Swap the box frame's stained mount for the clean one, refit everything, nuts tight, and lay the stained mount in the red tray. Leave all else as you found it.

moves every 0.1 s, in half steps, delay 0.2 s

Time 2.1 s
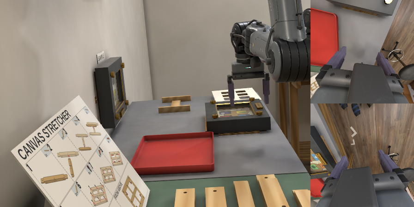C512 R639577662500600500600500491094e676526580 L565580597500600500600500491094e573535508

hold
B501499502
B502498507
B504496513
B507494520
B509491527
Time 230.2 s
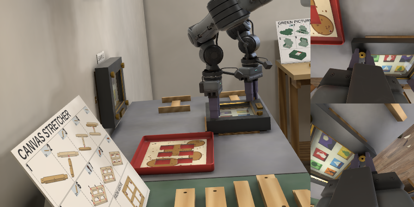C512 R585598688500600500570500572020e591488751 L542598636500600500528500596021e549505568

hold
R500500500500548500500 L500500500500548500500e492482504
R500502500500596500500 L500500500500594500500
R500502500500612500500 L500500500500610500500
R500502500500612500500 L500500500500612500500e490466512
R500502500500612500500 L500500500500614500500
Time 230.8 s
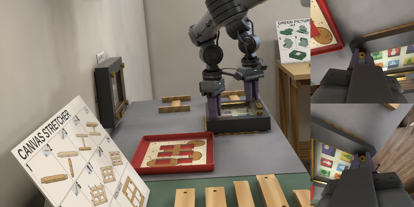C512 R585598688500600500594500533020e593490752 L542598636500600500567500574021e547501569

R500502500500614500500 L500500500500614500500
R500502500500614500500e506508502 L500500500500612500500e493464517
R500502500500612500500 L500500500500612500500
R500502500500612500500 L500500500500612500500
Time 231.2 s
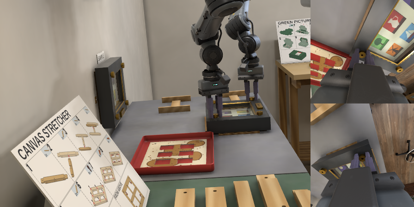C512 R585598688500600500587500450020e595492753 L542598636500600500600500497021e545493572

R500502500500614500500 L500500500500612500500e497464524
R500502500500614500500 L500500500500614500500
R500502500500612500500e505506504 L500500500499614502500
R499502502500612500500 L500500500499612502500
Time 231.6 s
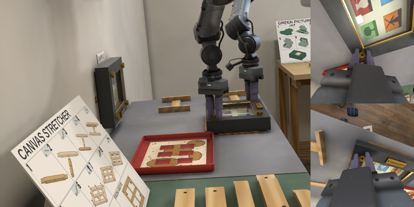C512 R585598688500600500520500402020e597495753 L542598636500600500564500423021e544485576

R499502502500614500500 L500500500500612500500
R499502502499614502500 L500500500500612500500e502478513
R499502502499612502500 L500500500500612500500e501494504
R499502502500612500500 L500500500500614500500e499506496
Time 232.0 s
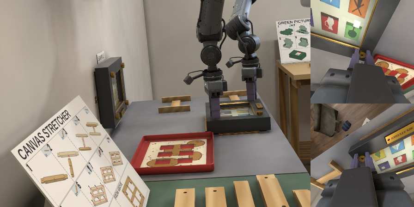C512 R585598688500600500439500421020e599496754 L542598636500600500483500401020e544479581

R499502502500614500500 L500500500500614500500e499504496
R499502502500614500500 L500500500500612500500e499504502
R499502502500614500500 L500500500500612500500e501494504
R499502502500614500500 L500502500500612500500e501498504
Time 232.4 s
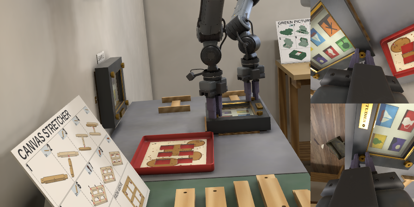C512 R585598688500600500400500494020e600498754 L542598636500600500415500448020e544479581

R499502502500612500500 L500502500500612500500e500504494
R499502502500612500500 L500502500500614500500e500502500
R499502502500612500500 L500502500500614500500e501498498
R499502502500614500500 L500502500500614500500e500500500
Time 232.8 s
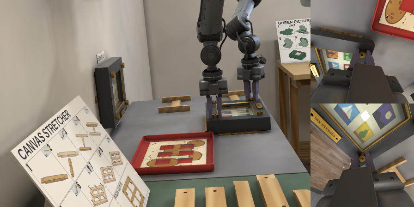C512 R585598688500600500430500572020e602500754 L542598636500600500405500530020e544479581

R499502502500606500510 L500502500500606500510
R502502501500566500509 L500502500500566500509
hold
R500502500500504500500
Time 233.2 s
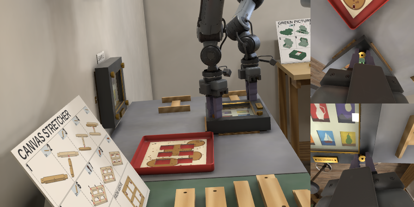C512 R585598688500600500502500600020e603502754 L542598636500600500455500589020e545477583

hold
L500498500500500500500
hold
hold
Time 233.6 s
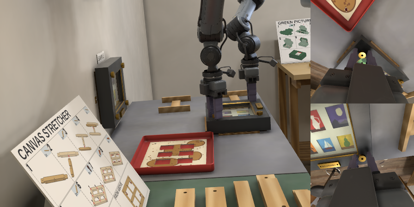C512 R585598688500600500507500600029e603502754 L542598636500600500458500591029e545477583

hold
R500500500500452500500e494490500 L499500502500452500500
R500500500500404500500 L499500502500404500500
R499500502500388500500 L500502500500388500500
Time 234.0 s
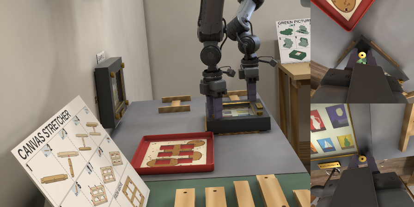C512 R585598688500600500492500600029e603501754 L542598636500600500446500584029e545478582

R502500501500388500500 L501502498500388500500
R500498500500388500500e490490499 L500500500500388500500
R500500500500386500500 L500500500500388500500
R500500500500386500500 L500500500500388500500
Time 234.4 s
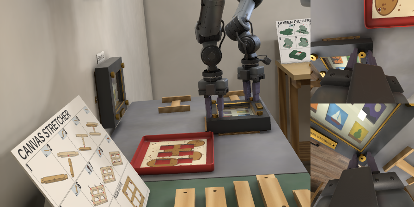C512 R585598688500600500420500560029e601499754 L542598636500600500401500514029e544486576

R502500501500388500500 L500500500500388500500
R500500500500388500500e489490496 L500500500500388500500
R498500499500388500500 L500500500500388500500
R498500499500386500500 L500500500500386500500
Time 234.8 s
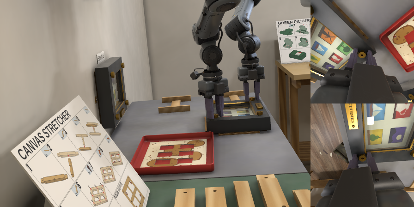C512 R585598688500600500402500479029e600497754 L542598636500600500424500435029e545495571

R502500501500386500500 L500502500500388500500
R502500501500388500500e490488497 L500502500500388500500e505518497
R500498500500388500500 L500500500498388499500e503504499
R498498499500386500500 L497498501500388500500e499496504
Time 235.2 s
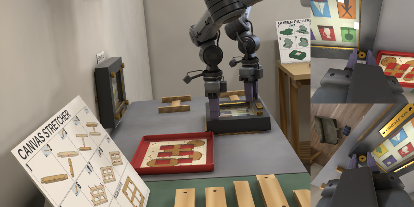C512 R586598688500600500452500412029e598496754 L542598636500600500500500400029e547501569

R500500500500388500500 L500500500500386500500
R500500500500388500500 L502500501500386500500e500502500
R500500500500388500500 L502500501500388500500e496490505
R500500500500386500500 L499498502500388500500e499496502
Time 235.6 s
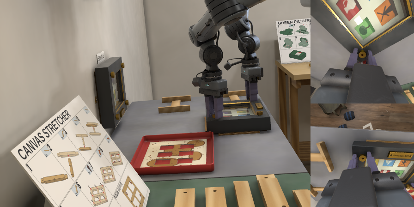C512 R585598688500600500545500411029e596494753 L542598636500600500582500443029e547502569

R500500500500386500500 L500500500500386500500e501502503
R500500500500388500500 L501502498500388500500e501504503
R500500500500388500500 L500500500500388500500e500498500
R500500500500388500500 L500500500501386498500e500500500
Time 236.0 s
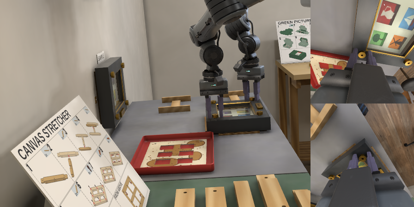C512 R585598688500600500594500465029e594492752 L542598636499600500599501514029e547501569

R500500500500388500500 L500500500501388498500e500502500
R501498498500386500500 L500500500500388500500
R503498499501394498471 L500500500500394500470
R500500500500434500500 L501502498500434500500
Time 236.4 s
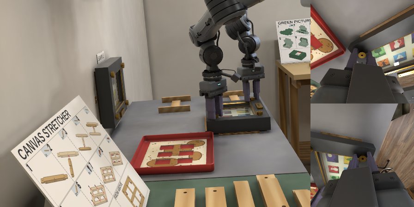C512 R585598688500600500588500548029e592489752 L542598636500600500554500584029e548503569

hold
hold
L500500500500500500500
R500500500501500498500
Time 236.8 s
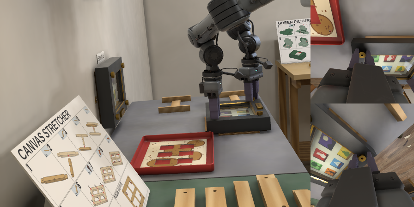C512 R585598688499600500570500572021e592489752 L542598636500600500528500596021e549506568

hold
hold
R500500500500548500500e502500501 L500500500500548500500e492480506
R500500500500596500500 L500500500500596500500
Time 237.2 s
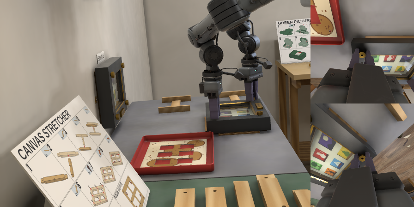C512 R585598688500600500570500572021e591489751 L542598636500600500528500596021e549506568

R500500500500612500500 L500500500500612500500
R500500500500612500500 L500500500500612500500
R500500500500612500500e508508502 L500500500500612500500e489464513
R500500500500614500500 L500500500500612500500
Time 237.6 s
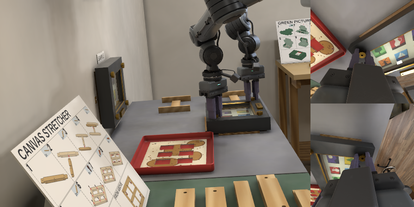C512 R585598688500600500600500502021e594491752 L542598636500600500587500549021e546499570

R500500500500614500500 L500500500500612500500
R500500500500612500500 L500500500500612500500e494462519
R500500500500612500500 L500500500500614500500
R500500500500612500500e507506504 L500500500500614500500
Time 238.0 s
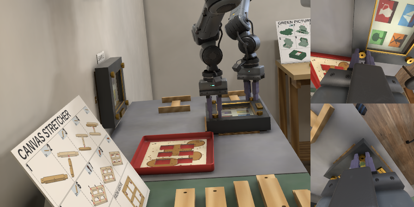C512 R585598688500600500567500426021e596493753 L542598636500600500594500466021e545491573

R500500500500614500500 L500500500500612500500
R500500500500614500500 L500500500500612500500e499464523
R499500502500612500500 L500500500500614500500
R499500502500612500500e508506502 L500500500500612500500
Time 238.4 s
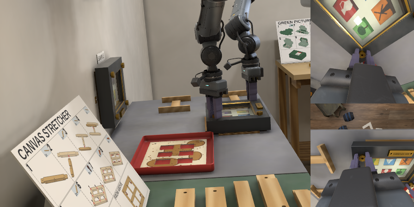C512 R585598688500600500487500401021e597495753 L542598636500600500536500407021e544483578

R499500502500614500500 L500500500500612500500e502482513
R499500502500614500500 L500500500500612500500e501498504
R499500502500612500500 L500500500500612500500e500502500
R499500502500612500500 L500500500502612501500e499500497
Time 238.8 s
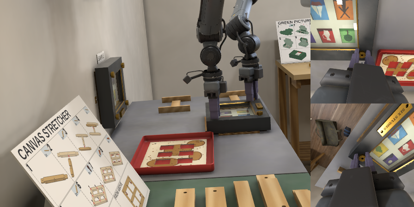C512 R585598688500600500417500445021e599496754 L542598636500600500453500412021e545479581

R499500502500612500500 L500500500502612501500e499500497
R499500502500614500500 L500500500500614500500e500500500
R499500502500614500500 L500500500500614500500e499502502
R499500502500612500500 L500500500500612500500e499504496
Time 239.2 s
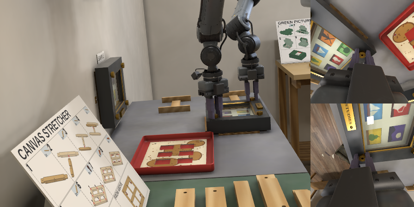C512 R585598688500600500404500527021e601498754 L542598636500600500402500478021e545479581

R499500502500612500500 L500500500500612500500e499506496
R499502502500614500500 L500500500500614500500e500500500
R499502502500614500500 L500500500500614500500e500496506
R499502502500604500510 L500500500500604500510
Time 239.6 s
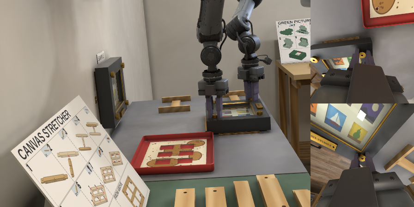C512 R585598688500600500457500590021e602500754 L542598636500600500419500559021e545479581

R500500500500566500508 L500500500500566500508
hold
hold
L500500500500500500500
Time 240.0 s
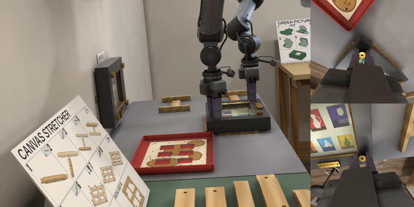C512 R585598688500600500506500600031e603501754 L542598636500600500458500591021e545477583

hold
R500500500
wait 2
R500500500500454500500 L500500500500452500500
R500500500500406500500e494490500 L500500500500404500500
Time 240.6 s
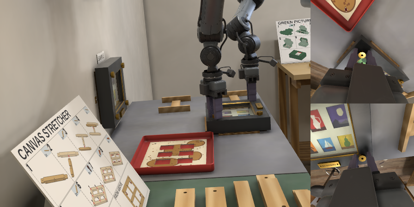C512 R585598688500600500506500600029e603501754 L542598636500600500458500591029e545477583

R500500500500388500500 L500500500500388500500
R500500500500386500500 L500500500500388500500
R500502500500388500500 L500502500500388500500
R500500500500388500500e490490499 L500500500500388500500
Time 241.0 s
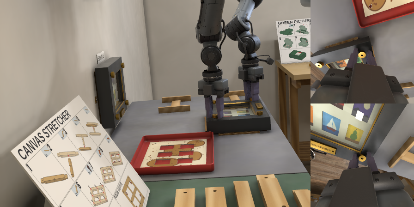C512 R585598688500600500434500575029e602500754 L542598636500600500406500535029e544484577

R500500500502386501500 L500500500500386500500
R500500500502386501500 L500500500500386500500
R502500501500388500500 L500500500500388500500
R500500500500388500500e492488499 L500500500500388500500
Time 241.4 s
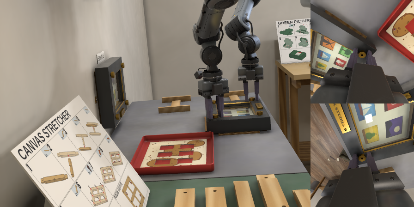C512 R585598688500600500400500499029e600498754 L542598636500600500412500452029e545493572

R500500500500386500500 L500500500500388500500
R498500499500386500500 L498500499498388499500
R500500500500388500500 L500500500498388499500e506520500
R500500500500388500500 L501500503500388500500e503506499
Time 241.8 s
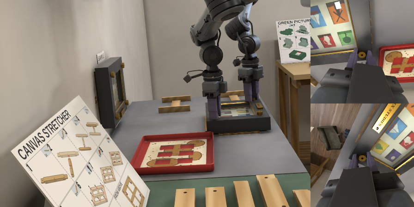C512 R585598688500600500435500424029e599496754 L542598636500600500478500402029e547501569

R500500500500386500500 L499500502499388502500e500498500
R500500500500386500500 L500500500500386500500e501502498
R500498500500388500500 L502500501500386500500e500500500
R500500500500388500500 L500500500500388500500e500500500
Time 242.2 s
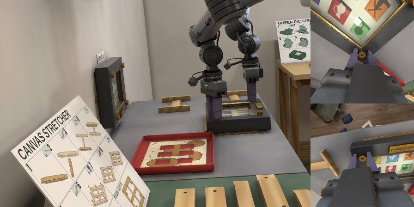C512 R585598688500600500515500401029e597494753 L542598636500600500560500420029e547502569

R500500500500388500500 L500498500500388500500e500500500
R502500501500388500500 L500500500500388500500e497494501
R500500500500386500500e487488496 L500500500500388500500e500498500
R500500500500386500500 L500500500500386500500e500500500
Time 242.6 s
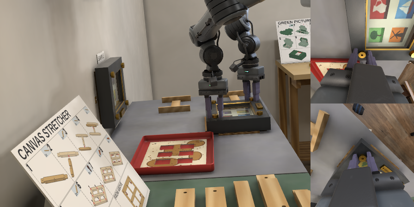C512 R585598688500600500584500446029e595492753 L542598636500600500600500492029e547501569

R500500500500388500500 L500500500500386500500e500500500
R500500500500388500500 L500500500500388500500e501502498
R500498500500388500500 L500500500500388500500
R500500500500394500471 L500500500500394500471
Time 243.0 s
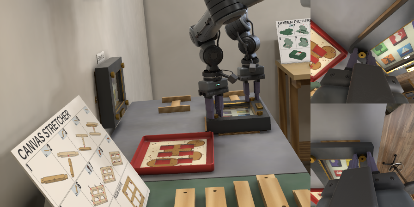C512 R585598688500600500596500528029e592490752 L542598636500600500571500570029e547501569

R500500500500434500500 L500500500500434500500
R500500500500478500500 L499500497500478500500
hold
R500500500 L500500500
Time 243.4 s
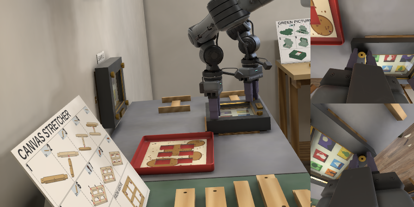C512 R585598688500600500570500572021e592489752 L542598636500600500528500596028e549506568

hold
L500500500500500500500
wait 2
R500500500500548500500e500500500 L500500500500548500500e492480504
R500500500500596500500 L500500500500596500500
R500500500500612500500 L500500500500612500500
